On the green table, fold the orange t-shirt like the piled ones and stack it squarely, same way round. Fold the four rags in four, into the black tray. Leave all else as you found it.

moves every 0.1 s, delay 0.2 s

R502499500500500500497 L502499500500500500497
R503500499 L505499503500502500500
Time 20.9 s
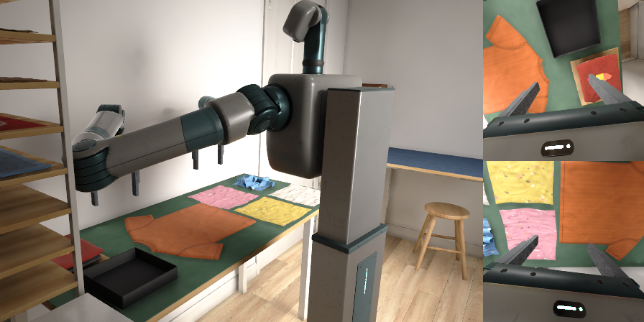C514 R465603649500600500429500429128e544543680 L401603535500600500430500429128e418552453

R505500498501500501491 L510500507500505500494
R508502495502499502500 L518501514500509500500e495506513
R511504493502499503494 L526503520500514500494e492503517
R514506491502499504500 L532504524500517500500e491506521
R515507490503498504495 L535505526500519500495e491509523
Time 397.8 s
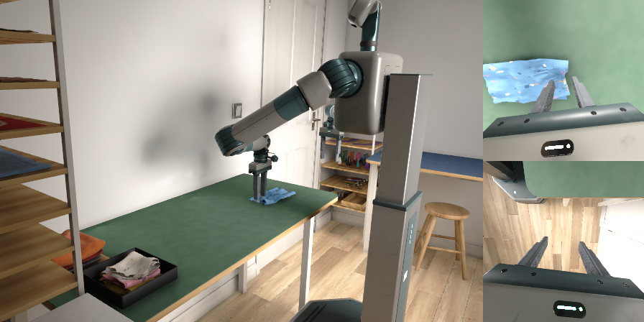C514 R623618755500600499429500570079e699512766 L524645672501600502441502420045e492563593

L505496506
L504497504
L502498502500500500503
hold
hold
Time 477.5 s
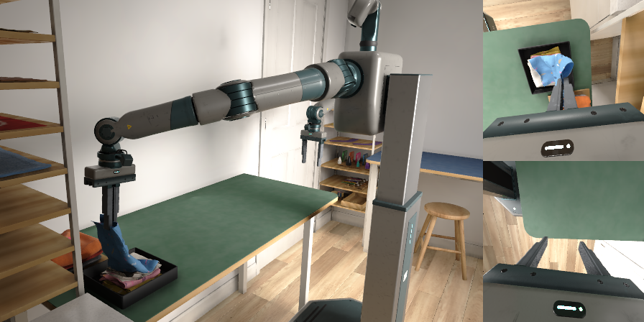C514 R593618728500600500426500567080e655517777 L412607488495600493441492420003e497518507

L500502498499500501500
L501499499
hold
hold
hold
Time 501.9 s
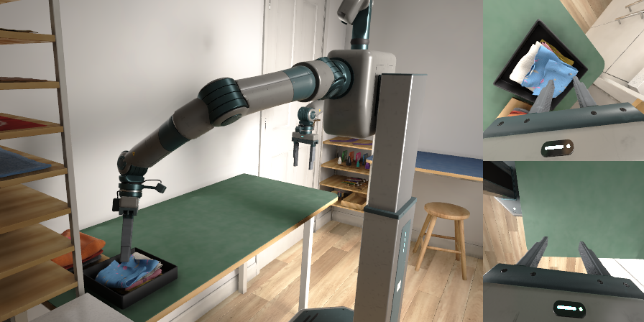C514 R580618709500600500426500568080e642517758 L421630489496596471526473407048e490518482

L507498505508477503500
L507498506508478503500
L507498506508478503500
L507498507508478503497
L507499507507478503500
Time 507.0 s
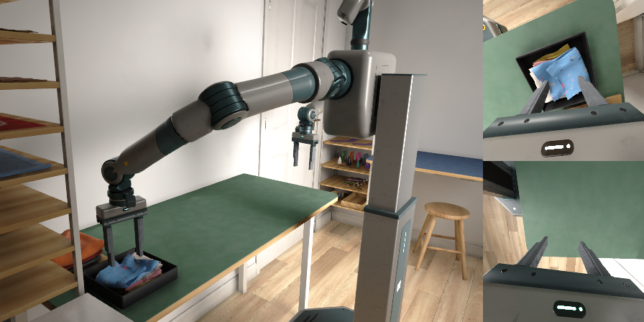C514 R580618709500600500426500568080e642518758 L420634495502600501427502432074e489520482

L507513507
L509513508
L509513508
L508512507
L506511505
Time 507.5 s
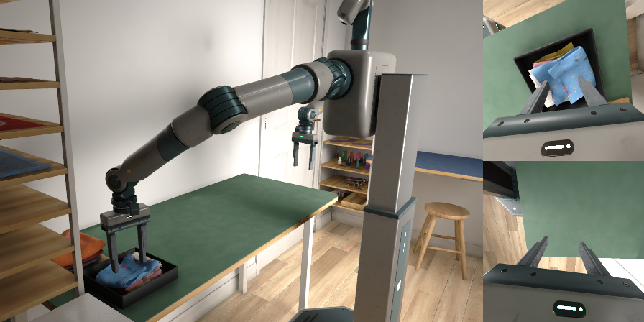C514 R580618709500600500426500568080e642518758 L422640497502600501427502432074e489523484

L504509503
L503507502500500501497
L503504502500500501509
hold
hold
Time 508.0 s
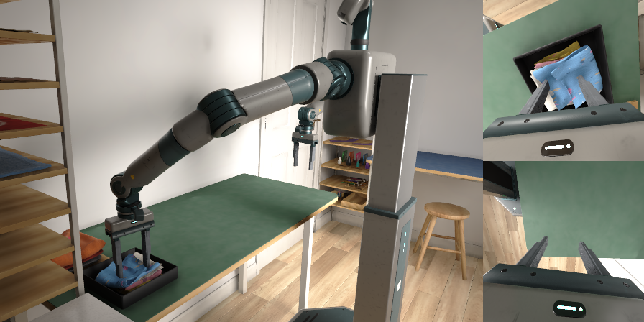C514 R580618709500600500426500568080e642518758 L424645499502600501427502432072e489525484

hold
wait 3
L502499501500500500496
L502499501500500500490
L503499502
L503499502500500500497
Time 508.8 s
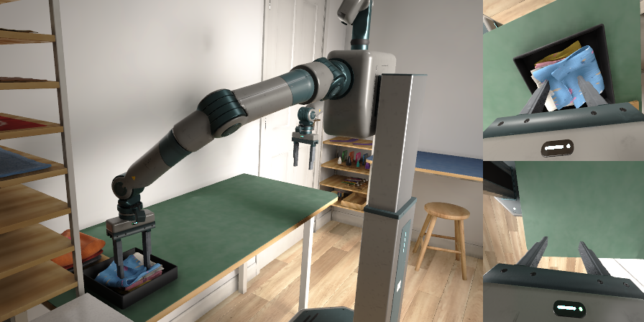C514 R580618709500600500426500568080e642518758 L424645499501600501427502432069e489525484

L504499503
L504499503500500500495
L504499503
hold
L503499502
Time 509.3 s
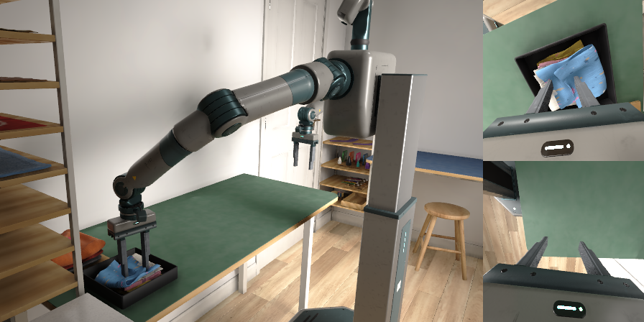C514 R580618709500600500426500568080e642518758 L425646500501600501427502432055e489525484

hold
hold
hold
hold
L501497500498499502500
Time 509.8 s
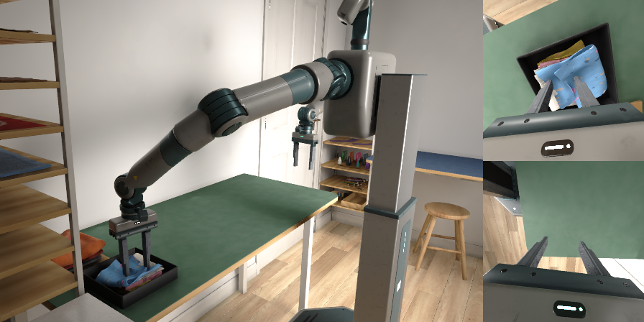C514 R580618709500600500426500568080e642518758 L426646501501600501427502432055e489525484

L502496500496499504497
L502495500493498507500
L503494500491498509500
L503493500489497511500
L504493500489496511497
L504493500488494511500
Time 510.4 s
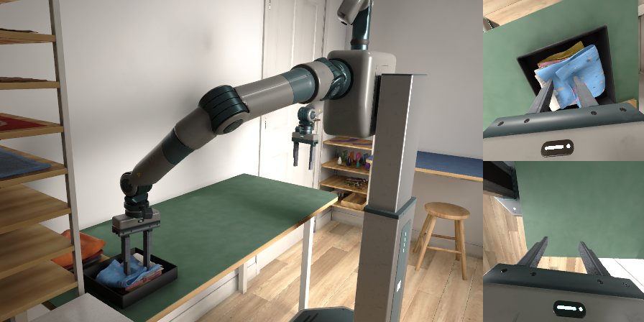C514 R580618709500600500426500568080e642518758 L426645500496600495428494431052e490522482

L505493500489492510500
L506494499489491510500
L507494499489491510500
L507494499488491509500
L507495499488490509496
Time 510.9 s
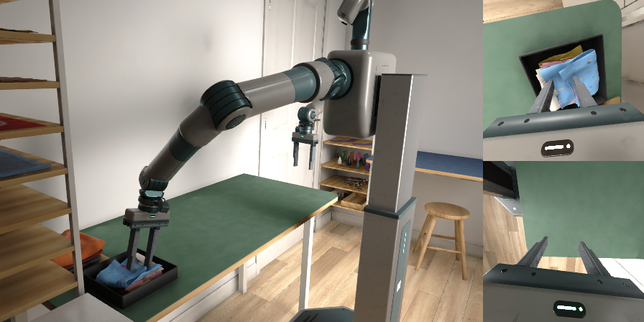C514 R580618709500600500426500568080e642518758 L427643500483596480436474428049e492520480

L506495499488490508500e494508508
L506496499488489508497e492509510
L506495499488489508500
L507496499488489507500
L507496499488489507500
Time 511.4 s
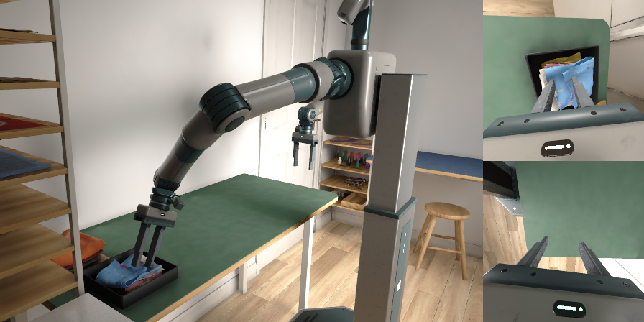C514 R580618709500600500426500568080e642517758 L429641500476590463450456426043e490522482

L507496498488490506497
L506497498489491506500
L505497498489492505500
L504498498491493504500
L503498499493495503500
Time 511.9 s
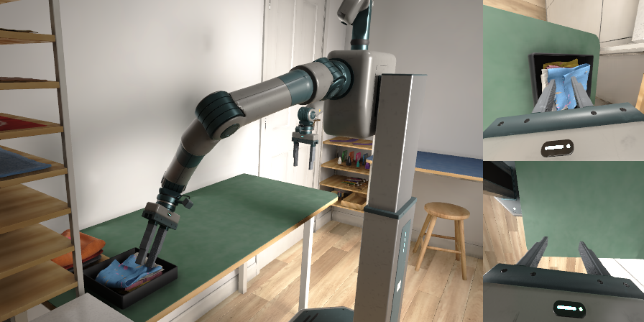C514 R580618709500600500426500568080e642518758 L432640499474580447465441428040e487527487

hold
hold
hold
hold
hold
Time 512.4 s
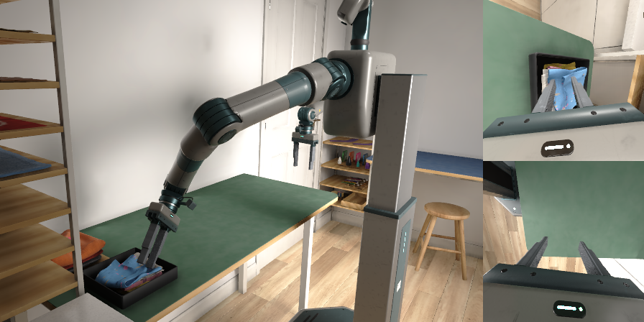C514 R580618709500600500426500568080e642518758 L432640499474574438472433431040e486531490

hold
hold
L501500500
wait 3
L501500499
L501500497
L501501494
L500501492
L500501491
L499500491
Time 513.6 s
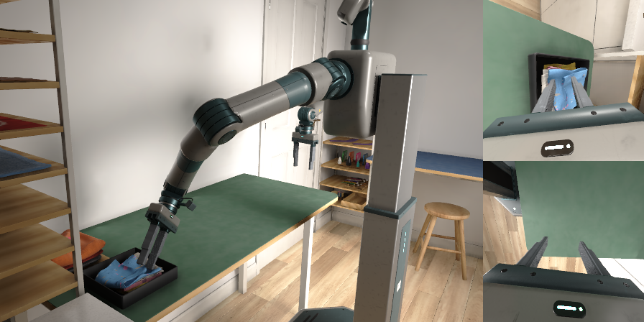C514 R580618709500600500426500568080e642518758 L432640498475574438472433431040e486531490

L499499491
L499499491
L498499491
L498499492
L498499494
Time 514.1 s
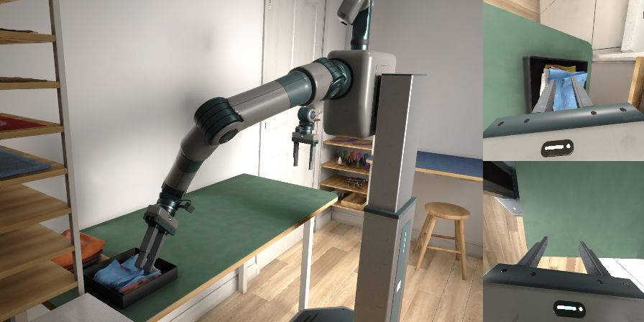C514 R580618709500600500426500568080e642518758 L431641494475574438472433431040e486531489

L499499495
hold
hold
hold
hold
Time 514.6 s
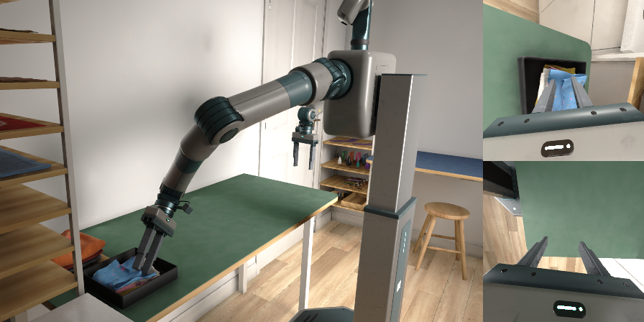C514 R580618709500600500426500568080e642518758 L430641492475574438472433431040e487530488

hold
L501499502
L502499503
L503499506
L503499507
L503499509
L503499509
L503499509500499500500
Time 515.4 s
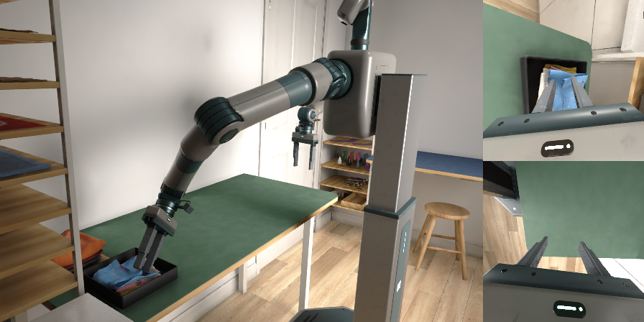C514 R580618709500600500426500568080e642518758 L431641494474574438472433431040e487530489

L503499509
L503499509
L503499509500499500500
L502499508
L502499508500499500500
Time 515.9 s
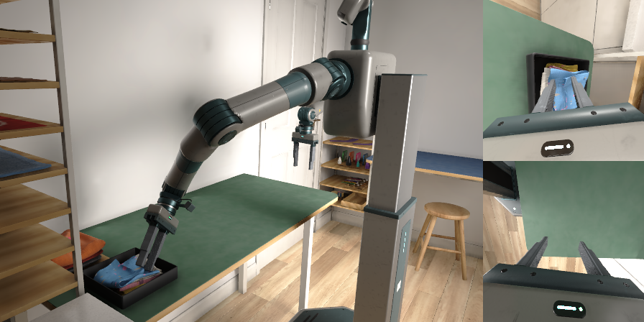C514 R580618709500600500426500568080e642518758 L432641497475574438472433431040e486532490

L502499507
hold
L501499503
hold
hold
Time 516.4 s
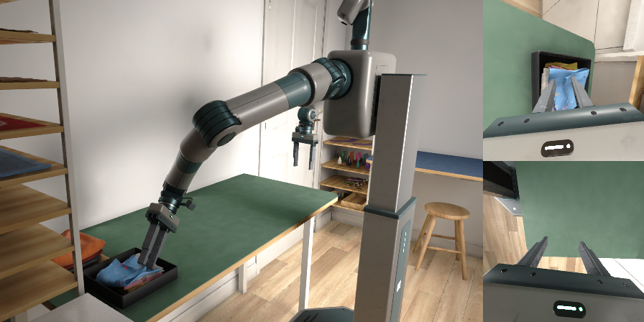C514 R580618709500600500426500568080e642518758 L432641500476574438473433431040e485533491

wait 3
L502489500501499500500
L503479501503498499500
L503471501507495499500
L504471501510492500500
L503476500512488502500
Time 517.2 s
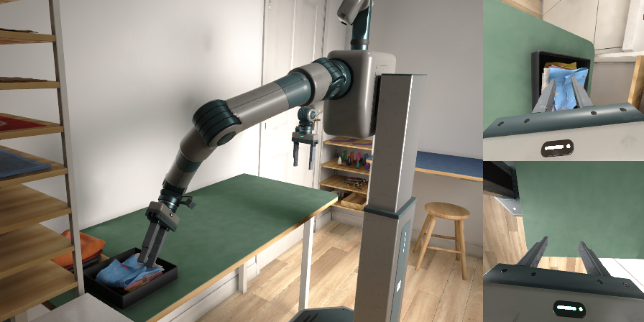C514 R580618709500600500426500568080e642518758 L432639500476575438473434430040e485532490

L503484499513484505500
L501490499513482506500
L501494499513480507500
L499496498514480507500
L499496498514480507500
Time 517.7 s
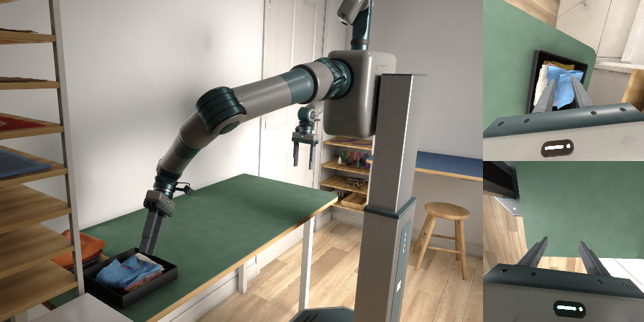C514 R580618709500600500426500568080e642518758 L433631500483583447487445418040e488523484

L498497498514480507500
L498497497514480508497
L498498498514480508500
L497498497514480508500
L497498498514480507500
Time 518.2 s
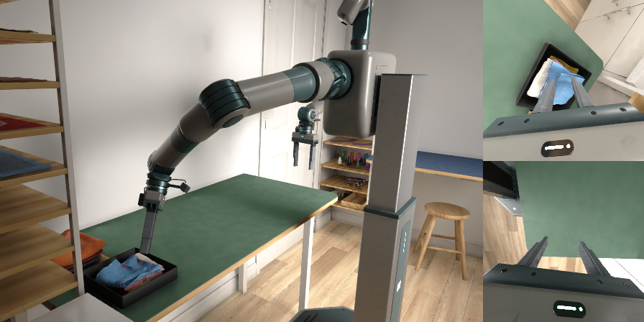C514 R580618709500600500426500568080e642518758 L432630499488590459514461409037e491518481

L497499498514480507500
L498499498513479505500
L499499497511478503500
L500499497510477501500
L500500497509477501500
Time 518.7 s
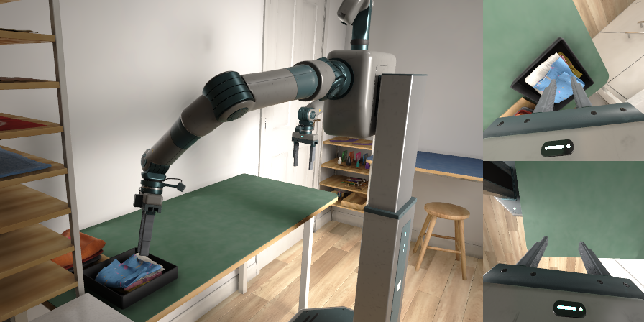C514 R580618709500600500426500568080e642518758 L431630498489596473541480411037e494514477

L500500497509476500500
L500500498509476500500
L499500498509476500500
L499500498509476500500
L499501498509476500500
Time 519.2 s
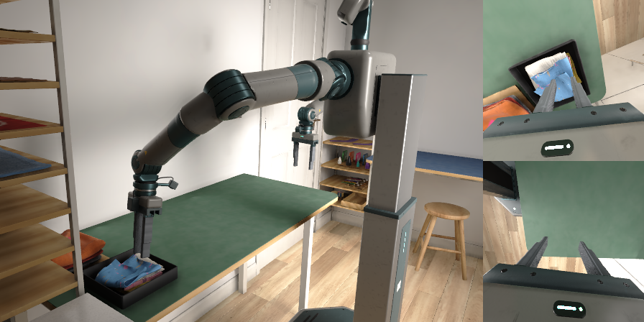C514 R580618709500600500426500568080e642518758 L430631497495598483567490427037e494513477

L499501498509477500500
L499501498508479500500
L499501498507481500500
L499501498505485500500
L500501498504488500500
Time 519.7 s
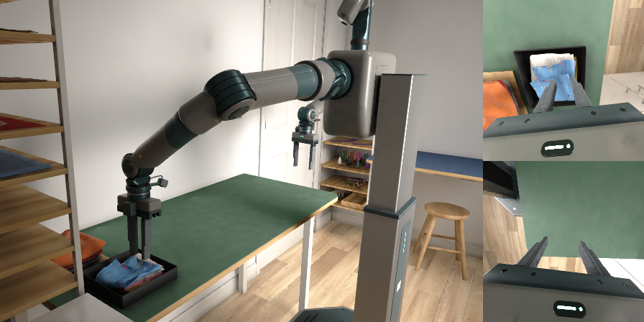C514 R580618709500600500426500568080e642518758 L429631496500600494587497450037e494513477

hold
L501499500
hold
hold
hold
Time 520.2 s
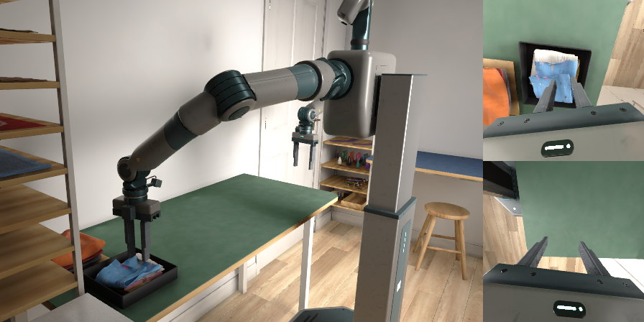C514 R580618709500600500426500568080e642518758 L429632496500600499593499464037e494514477

hold
hold
L502498500
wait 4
L501501499
L502504498500501500497
L502508496
L503512495500503500500
L503514496
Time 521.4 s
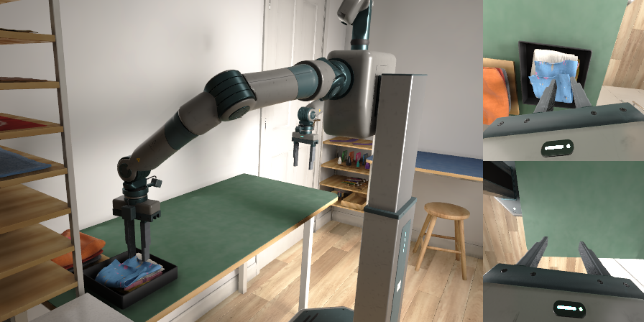C514 R580618709500600500426500568080e642518758 L429633496500600499593499464034e494514477

L503516497500503500500
L502517498
L501516499
L501515500500501501500
L501513500
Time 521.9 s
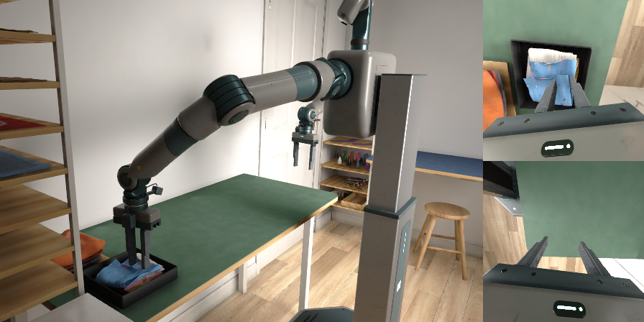C514 R580618709500600500426500568080e642518758 L429638494501600500592499461034e493517478

L502511501
L501508500
hold
hold
hold
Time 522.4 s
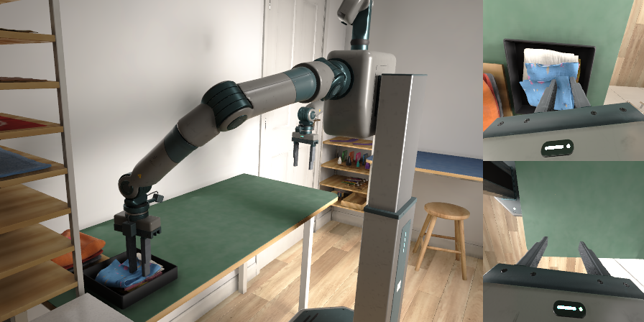C514 R580618709500600500426500568080e642518758 L429644494500600500592500460034e492520480

hold
L502499500500500500495
L503499500500500500490
L504499499
L504499499500500500497
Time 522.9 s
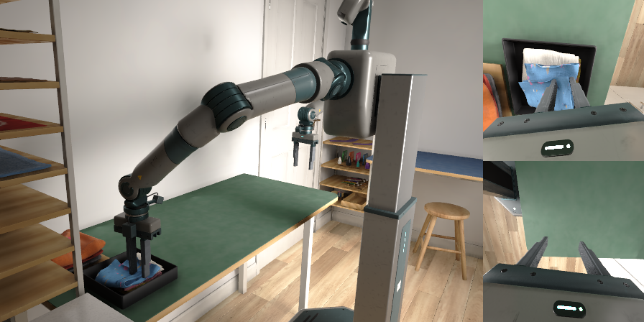C514 R580618709500600500426500568080e642518758 L429644494500600500592500460024e492521480

L504499499
L504499499500500500495
L504499499
L504499498500500500496
L504499498
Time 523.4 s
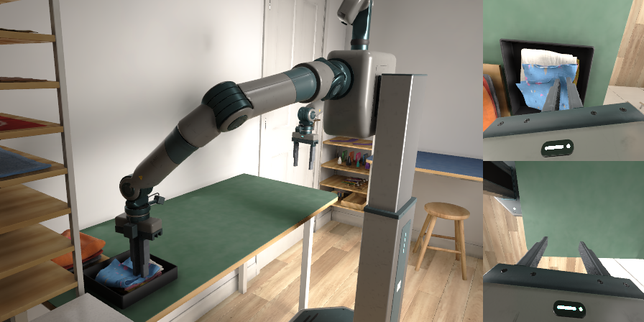C514 R580618709500600500426500568080e642518758 L431644494500600500592499460016e492520480

L504499498500500500497
L504499499
L504499499500500501495
L504499499
L505499499
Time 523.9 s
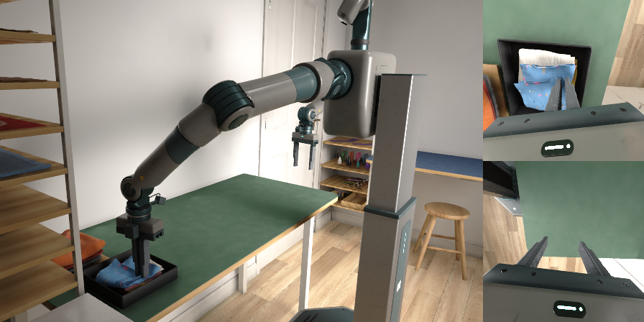C514 R580618709500600500426500568080e642518758 L432645493501600500592499460002e493520479

L504499499500500500500
L503499500
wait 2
L501497500
L502494500
L502491500
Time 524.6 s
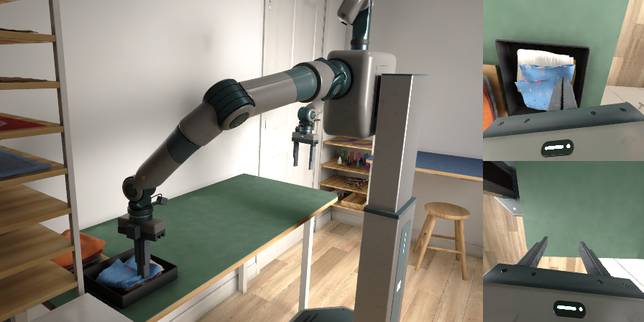C514 R580618709500600500426500568080e642518758 L433645493500600500592500460002e493519478

L503489500
L503488501
L504488502500501500500
L504488503500502500500
L505489504500503500500
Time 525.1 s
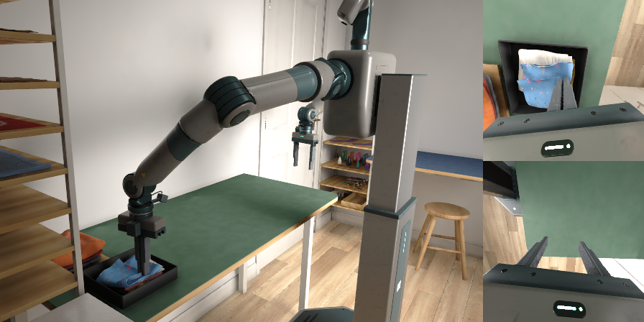C514 R580618709500600500426500568080e642518758 L433642493500600500592500460002e494517478

L506490506500504500500
L506491507500504500500
L506491507500504500500
L506493507500503500500
L506494507500503500500
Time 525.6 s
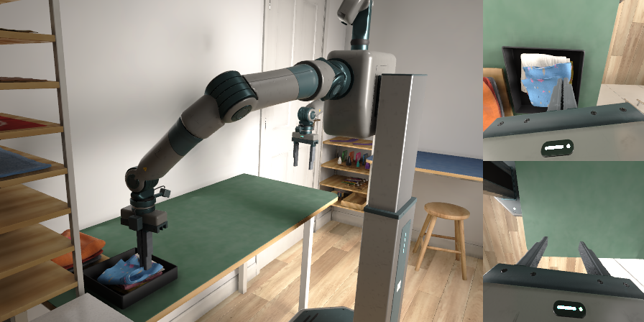C514 R580618709500600500426500568080e642518758 L434639494500600499590500457002e495514476

L505496506
hold
hold
hold
hold
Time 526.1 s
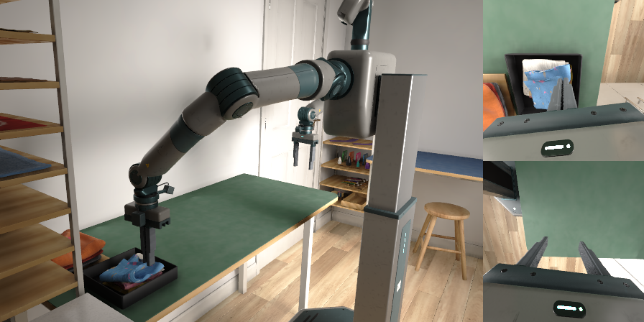C514 R580618709500600500426500568080e642518758 L436637496500600499588499453002e496512475

L502499502501501500500
L503500503
L504502504500502500500
L505502505500503500500
L506502506500504500500
L506501507500504500500
L507500507500504500500
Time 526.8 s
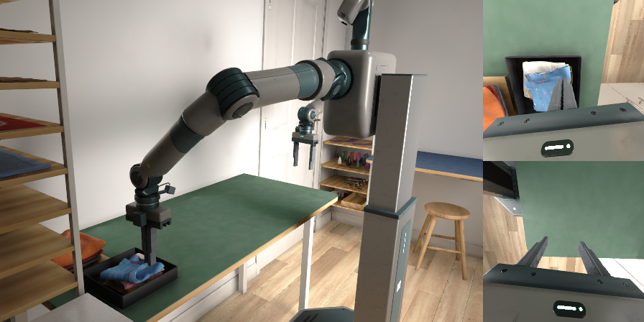C514 R580618709500600500426500568080e642518758 L437637497500600500588499452002e495512476

L507499507500505500500
L507498506
L506497505500504501500
L505497504500503500500
L505497503500503500500
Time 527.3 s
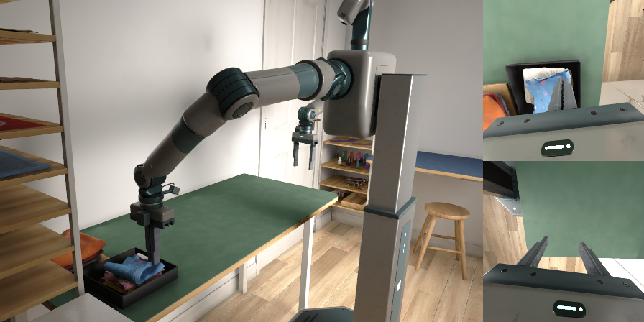C514 R580618709500600500426500568080e642518758 L439638500501600500585499447002e496512475

hold
hold
hold
L501500501
L502502501
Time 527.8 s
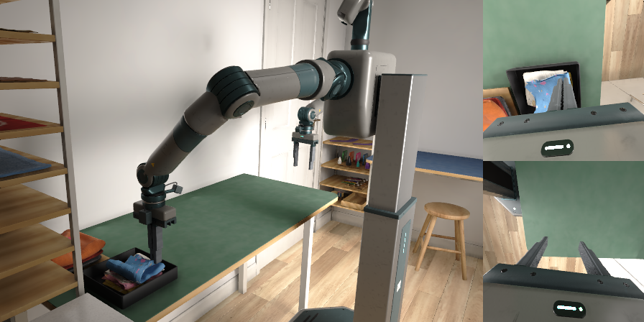C514 R580618709500600500426500568080e642518758 L440638501500600500583499444002e496511475

L502504501
L502506501
L502507501
L502508501
L502508501
L502508502
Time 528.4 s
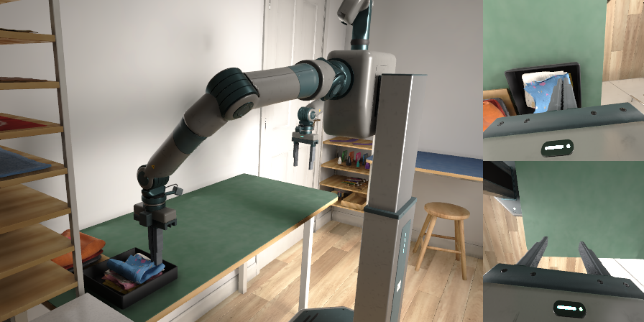C514 R580618709500600500426500568080e642518758 L440639501501600500583499444002e496513475

L501507502
L501506501
L501505500
L502503500500500500504
L502502500499500498500
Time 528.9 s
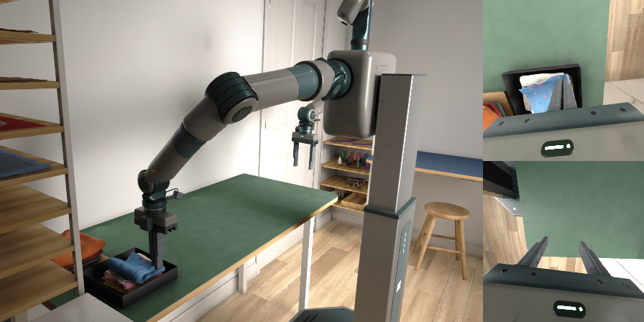C514 R580618709500600500426500568080e642518758 L440643502501600500583499444002e495515476

L502500501497500496506
L502499501495501493500
L502497500493501490506e487515514
L502496499491502488500
L503496498491502487510
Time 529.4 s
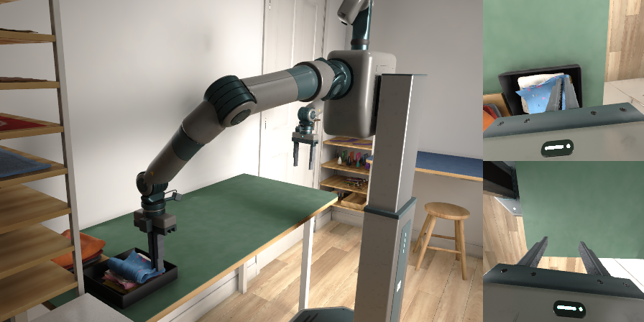C514 R580618709500600500426500568080e642518758 L441644502504600498583495444007e494517478

L504496497490504487500
L505495496491506487510
L505494496491507488500
L506493495491508488510
L505493495492510491500
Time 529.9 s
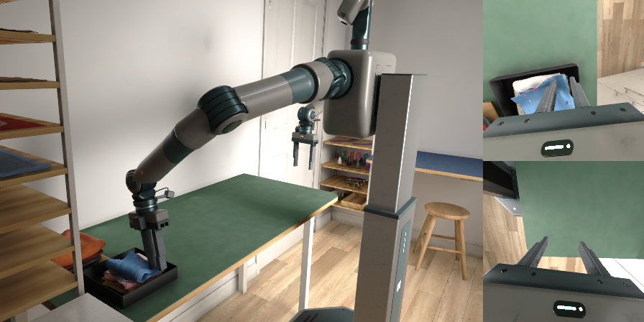C514 R580618709500600500426500568080e642517758 L442643501520597485578476443033e489524484

L504494494493512493509
L503494495495514495500
L503495494496515497509
L502495493497516498500
L502495492498516498509
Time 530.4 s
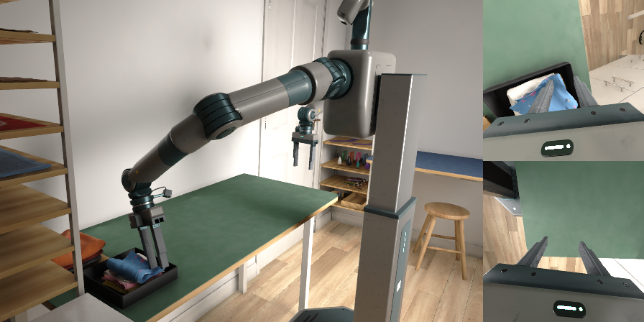C514 R580618709500600500426500568080e642517758 L443641499528592473566461436052e486528489

L501494491498516498500
L501494491498516498507
L501495492498515499500
L501496493498513499503
L501496494498511499500
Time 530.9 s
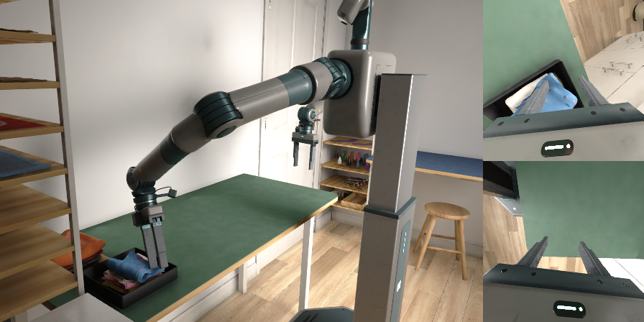C514 R580618709500600500426500568080e642517758 L443640496524590464550457425076e486527488

L501497495499508499500
hold
L501498498
hold
hold
